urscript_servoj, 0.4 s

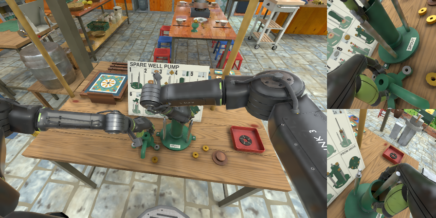R joints 92 -1 -106 85 -108 107 -10, 486 0 161, 25 6 -97, 19 -98 -1, 50, tips 14 15 124, 23 79 125, 7 79 125, -10 43 56, -22 41 51. L joints 78 52 -110 116 37 -39 52, 437 142 54, 1 0 -100, -80 60 -1, 32, tips 15 -23 124, 24 -69 125, 6 -70 125, -9 -40 58, -21 -40 53. Torso joints 442. Base. Camera 104 13 630, 67 9 -74, 14 -99 0
servoj([1.6056, -0.0256, -1.8487, 1.4777, -1.8929, 1.8638, -0.1807]) # right
rq_move(123) # right
set_thumb([0.014, 0.015, 0.124]) # right
set_index([0.023, 0.079, 0.125]) # right
set_middle([0.007, 0.079, 0.125]) # right
set_ring([-0.010, 0.043, 0.056]) # right
set_little([-0.022, 0.041, 0.051]) # right
servoj([1.3565, 0.9112, -1.9176, 2.0184, 0.6484, -0.6762, 0.9023]) # left
rq_move(171) # left
set_thumb([0.015, -0.023, 0.124]) # left
set_index([0.024, -0.069, 0.125]) # left
set_middle([0.006, -0.070, 0.125]) # left
set_ring([-0.009, -0.040, 0.058]) # left
set_little([-0.021, -0.040, 0.053]) # left
set_torso([0.442])
set_base([0.000, 0.000, 0.0000])

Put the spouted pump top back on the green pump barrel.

servoj([1.6063, -0.0244, -1.8485, 1.4780, -1.8930, 1.8637, -0.1820]) # right
rq_move(124) # right
set_thumb([0.014, 0.013, 0.124]) # right
set_index([0.023, 0.080, 0.125]) # right
set_middle([0.007, 0.081, 0.125]) # right
set_little([-0.021, 0.041, 0.051]) # right
servoj([1.3628, 0.9140, -1.9191, 2.0205, 0.6573, -0.6764, 0.8965]) # left
rq_move(210) # left
set_thumb([0.018, -0.055, 0.113]) # left
set_index([0.022, -0.053, 0.120]) # left
set_middle([0.005, -0.052, 0.118]) # left
set_ring([-0.010, -0.041, 0.057]) # left
set_little([-0.021, -0.041, 0.051]) # left
